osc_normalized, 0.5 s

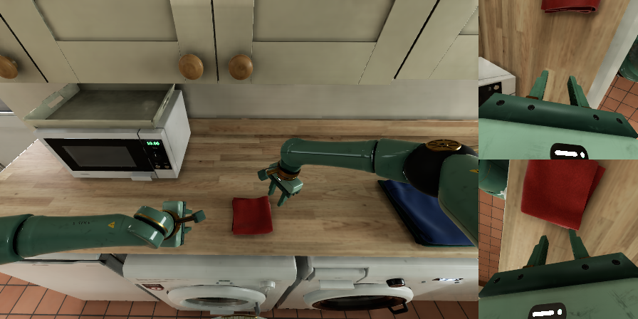R 487 -127 996, -7 14 -99, 84 54 2, 41. L 392 160 1013, 51 -14 -85, -86 0 -52, 39. Base. Head 0 46. Camera 99 0 1584, 70 0 -72, 0 -100 0

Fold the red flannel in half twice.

[-0.041, 0.150, 0.034, -0.072, -0.043, 0.387, 0.13, -0.212, 0.105, 0.009, -0.014, -0.070, -0.012, 0.22, 0.000, 0.000, 0.000, 0.000, 0.000]
